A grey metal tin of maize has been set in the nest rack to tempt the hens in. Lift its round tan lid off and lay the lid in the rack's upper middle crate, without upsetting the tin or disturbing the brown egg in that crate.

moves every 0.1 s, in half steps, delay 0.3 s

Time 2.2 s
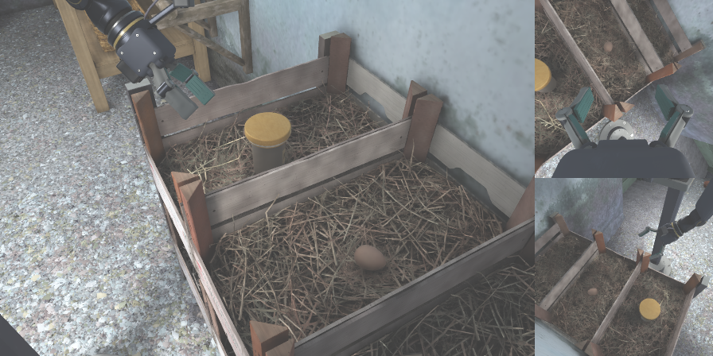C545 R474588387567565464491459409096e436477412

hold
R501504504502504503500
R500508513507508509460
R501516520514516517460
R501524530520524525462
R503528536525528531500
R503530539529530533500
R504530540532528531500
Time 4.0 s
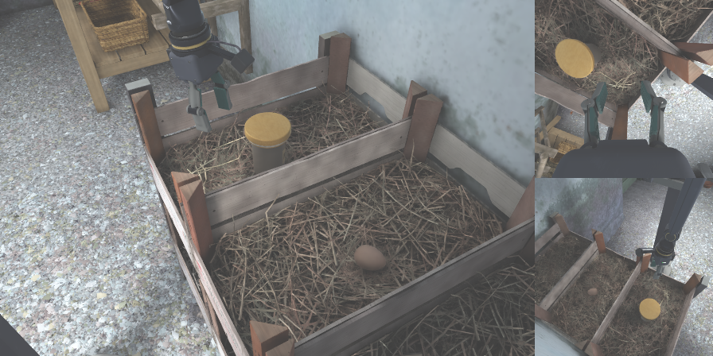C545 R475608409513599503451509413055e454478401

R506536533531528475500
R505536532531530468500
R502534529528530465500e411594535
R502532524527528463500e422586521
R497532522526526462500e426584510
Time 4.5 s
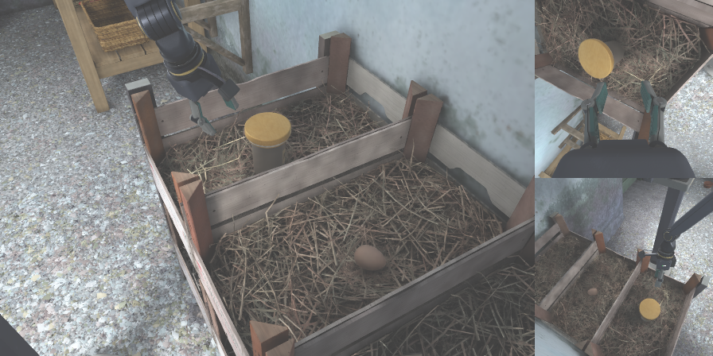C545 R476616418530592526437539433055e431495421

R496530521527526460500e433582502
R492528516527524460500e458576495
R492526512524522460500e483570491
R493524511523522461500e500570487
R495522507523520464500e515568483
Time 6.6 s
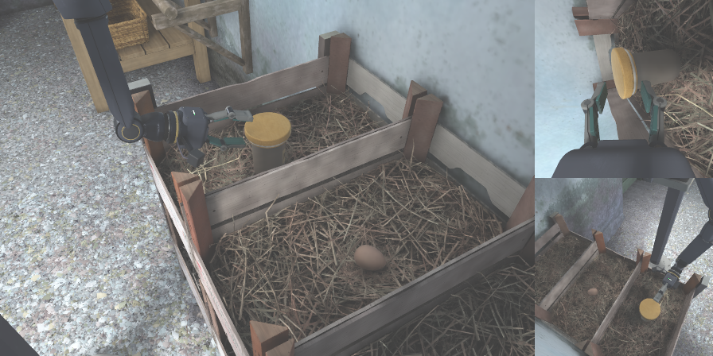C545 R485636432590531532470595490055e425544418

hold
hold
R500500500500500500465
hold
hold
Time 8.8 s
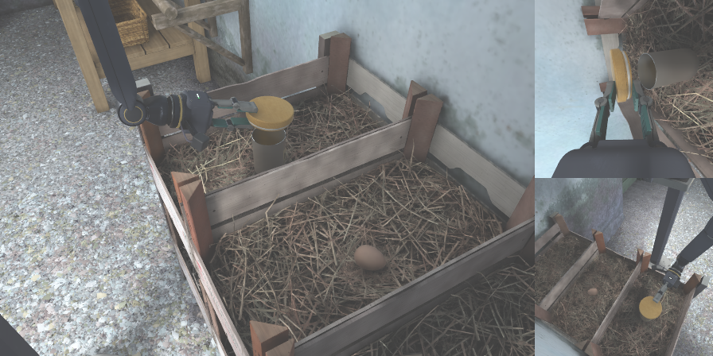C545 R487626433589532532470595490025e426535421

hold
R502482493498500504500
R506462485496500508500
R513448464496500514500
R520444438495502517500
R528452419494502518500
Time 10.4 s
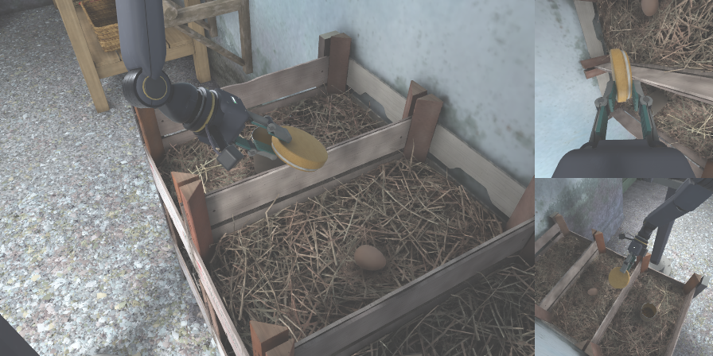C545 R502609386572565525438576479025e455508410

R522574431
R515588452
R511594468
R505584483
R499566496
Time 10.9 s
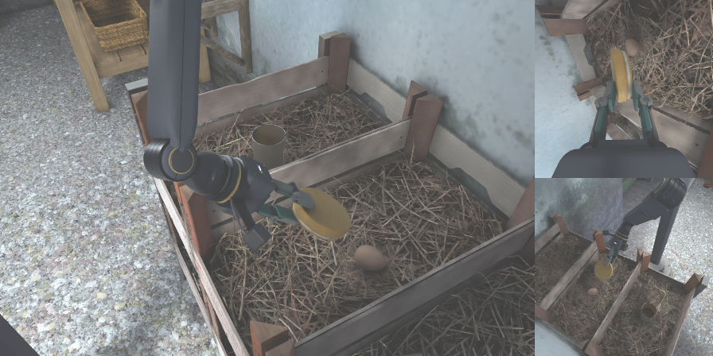C545 R510623362569568524436573478025e470525394

R498544501
R501526502
R500512500
hold
hold
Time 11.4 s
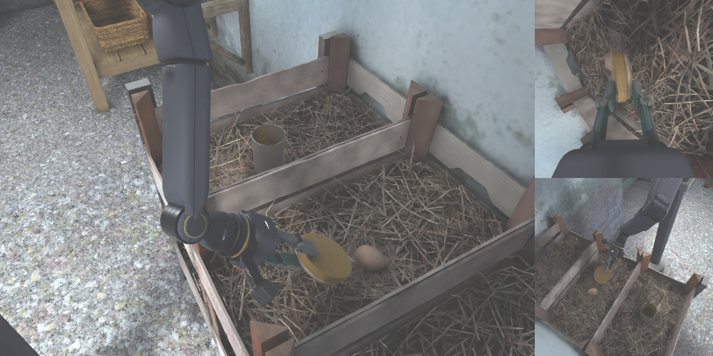C545 R511643357570568523436573478025e470543386

hold
R501502502
R501506502
R500508500
R499510498
R498510501500498500500
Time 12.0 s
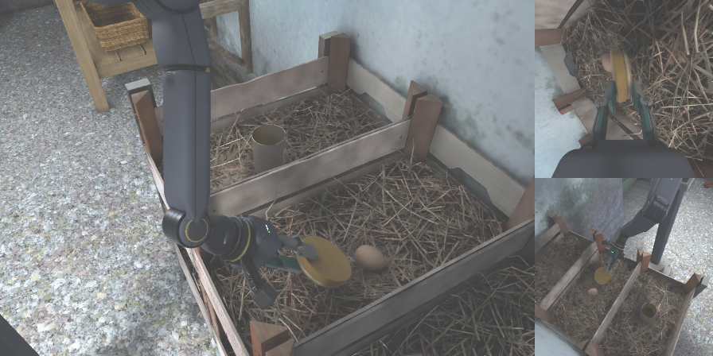C545 R511645357569568523435573478025e469544385

R498510501
R500510500
R500510500
R500510500
R499512498
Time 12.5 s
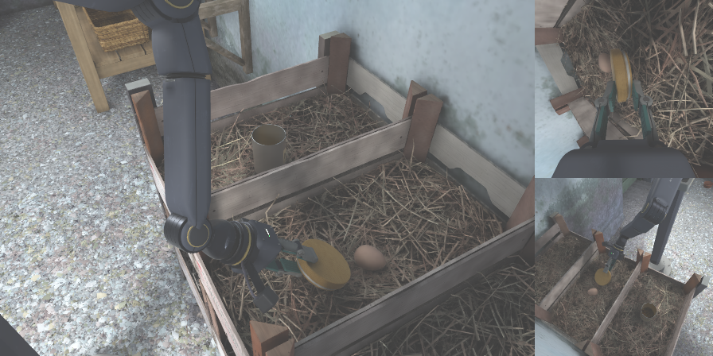C545 R511648357569568524436573478025e469546385

R499498498
hold
hold
hold
hold
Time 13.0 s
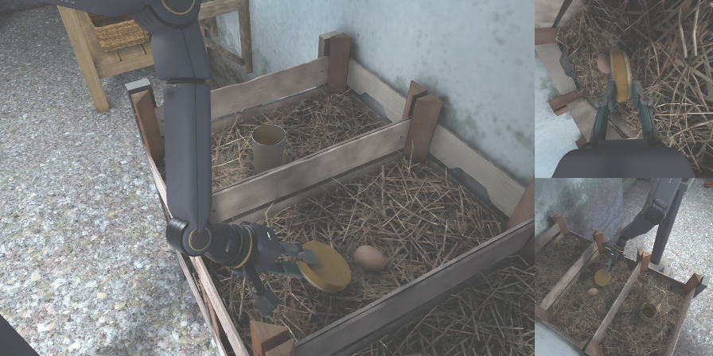C545 R511649357569568524436573477025e469547384

hold
hold
hold
R498500501500500500510
R498500501500500500507
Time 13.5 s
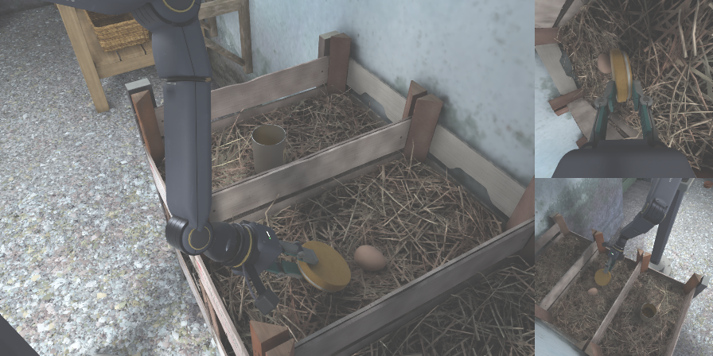C545 R511648357569568524436573478025e469547384

hold
hold
hold
hold
hold
hold
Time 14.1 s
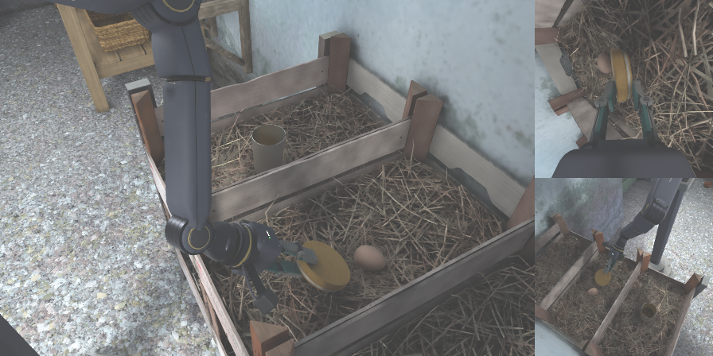C545 R511648357569568524436573477026e469547384

R496500498
R492492496
R486484496500500500538
R482476494
R482462494
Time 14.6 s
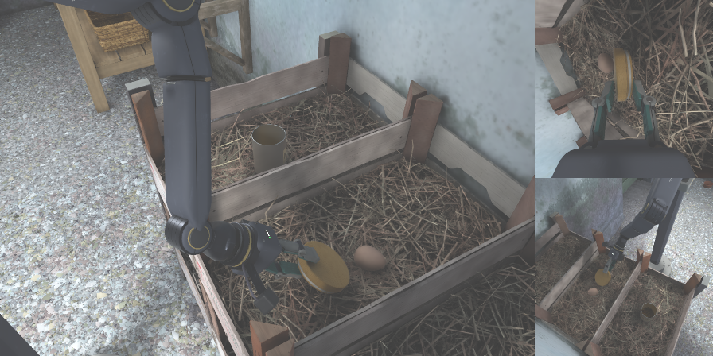C545 R511648357569568524436573477032e469547384

R482442494
R482428494
R488420494
R495424497
R498442497
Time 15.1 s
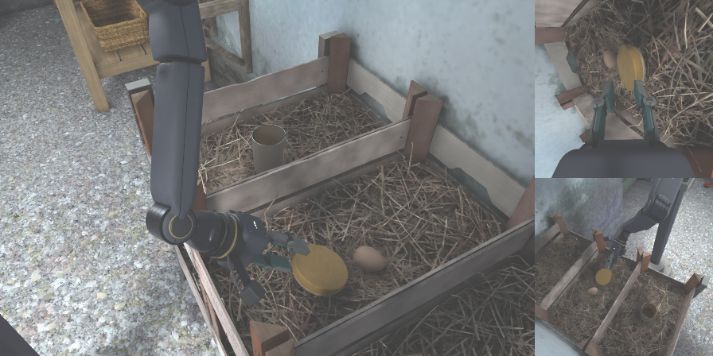C545 R506639355569568524436573477034e469541388

R499464498
R500482500
hold
hold
hold
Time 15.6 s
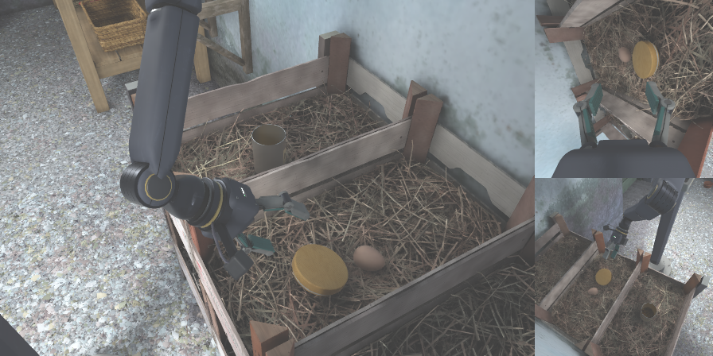C545 R504622354569568524436573477070e471528392

hold
hold
hold
hold
hold
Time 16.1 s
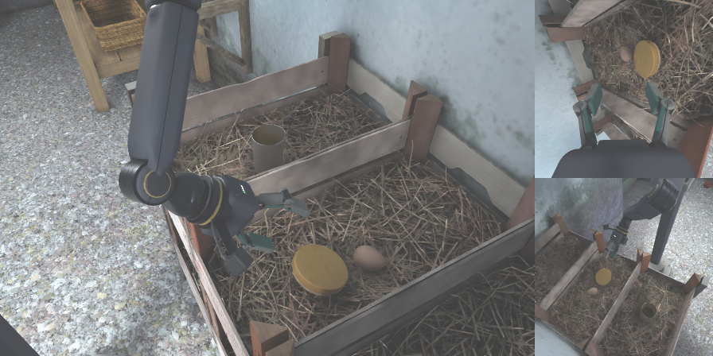C545 R504621355569568524436573477070e471528392

hold
hold
hold
hold
hold
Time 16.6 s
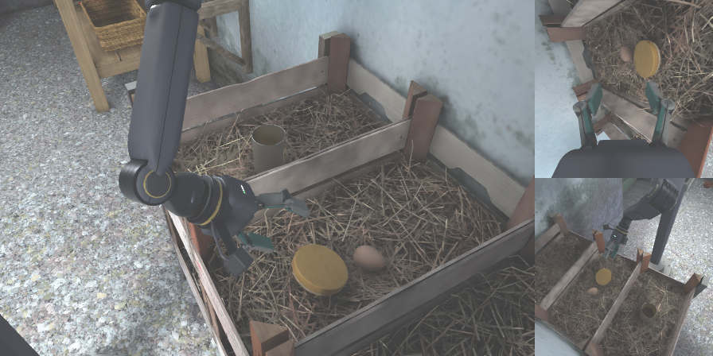C545 R504621355569568524436573477070e471528392

done
